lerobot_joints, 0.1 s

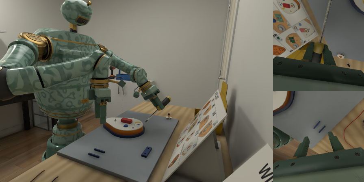R joints 64 48 -57 117 120 -132 -126, 433 -229 925, 0 0 -100, 81 -59 0, 56. L joints 71 23 -77 100 64 -112 -19, 576 101 903, 60 14 -79, -67 62 -41, 26. Torso joints 305. Base. Camera 795 -705 1150, -40 90 -19, 91 42 4
{"right_j1.pos": 63.9, "right_j2.pos": 48.3, "right_j3.pos": -57.1, "right_j4.pos": 117.2, "right_j5.pos": 120.4, "right_j6.pos": -131.7, "right_j7.pos": -125.7, "right_grip.pos": 51, "left_j1.pos": 70.6, "left_j2.pos": 23.5, "left_j3.pos": -76.7, "left_j4.pos": 100.1, "left_j5.pos": 63.6, "left_j6.pos": -111.5, "left_j7.pos": -19.4, "left_grip.pos": 24, "t1.pos": 305.0, "forward.pos": 0.0, "left.pos": 0.0, "turn_left.pos": 0.0}

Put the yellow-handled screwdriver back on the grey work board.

{"right_j1.pos": 58.0, "right_j2.pos": 48.4, "right_j3.pos": -55.2, "right_j4.pos": 116.3, "right_j5.pos": 113.6, "right_j6.pos": -129.1, "right_j7.pos": -129.8, "right_grip.pos": 51, "left_j1.pos": 71.4, "left_j2.pos": 17.0, "left_j3.pos": -70.6, "left_j4.pos": 84.2, "left_j5.pos": 79.0, "left_j6.pos": -114.9, "left_j7.pos": -12.8, "left_grip.pos": 0, "t1.pos": 305.2, "forward.pos": 0.3, "left.pos": 0.2, "turn_left.pos": 0.0}
